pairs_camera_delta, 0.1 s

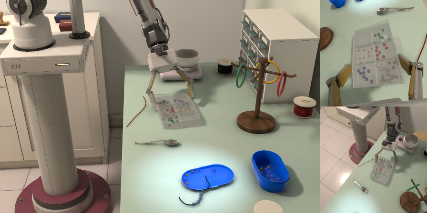R 47 -18 1369, 25 95 -19, -96 23 -15, 125. Camera 680, -2 -87 -49

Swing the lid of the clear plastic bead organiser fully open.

position x=+0 y=+0 z=+0 rotation rx=-1.8 ry=+0.0 rz=-0.1 grip=+10
